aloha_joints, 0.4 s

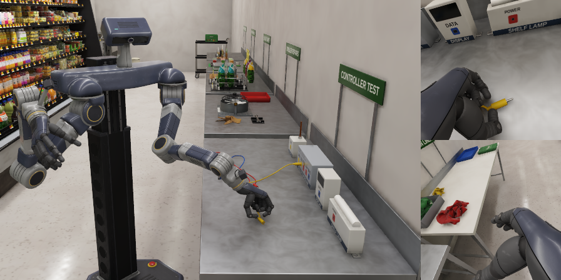R joints 89 57 -24 114 71 -102 64, 383 -446 317, 58 52 -63, 59 -80 -11, 96, tips 15 -12 123, 21 106 124, 4 106 125, -13 107 122, -28 104 102. L joints -43 58 57 49 -77 -62 85, 680 91 9, 33 -15 -93, -40 -92 0, 9, tips 17 -30 107, 18 -65 108, 6 -43 74, -10 -40 66, -22 -39 59. Torso joints 568. Base. Camera 1449 -968 706, -66 69 -30, 72 70 1
[-0.751, 1.020, 1.001, 0.864, -1.352, -1.076, 1.478, 0.10, 0.017, -0.030, 0.107, 0.018, -0.065, 0.108, 0.006, -0.043, 0.074, -0.010, -0.040, 0.066, -0.022, -0.039, 0.059, 1.552, 0.988, -0.414, 1.991, 1.234, -1.780, 1.123, 1.00, 0.015, -0.012, 0.123, 0.021, 0.106, 0.124, 0.004, 0.106, 0.125, -0.013, 0.107, 0.122, -0.028, 0.104, 0.102, 0.568, 0.000, 0.000, 0.000]

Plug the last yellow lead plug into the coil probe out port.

[-0.723, 1.014, 0.987, 0.800, -1.363, -1.052, 1.528, 0.10, 0.017, -0.029, 0.106, 0.017, -0.064, 0.108, 0.006, -0.044, 0.073, -0.010, -0.040, 0.066, -0.021, -0.039, 0.059, 1.552, 0.988, -0.414, 1.991, 1.233, -1.780, 1.122, 1.00, 0.015, -0.012, 0.123, 0.021, 0.106, 0.124, 0.004, 0.106, 0.125, -0.013, 0.107, 0.122, -0.028, 0.104, 0.102, 0.568, 0.000, 0.000, 0.000]
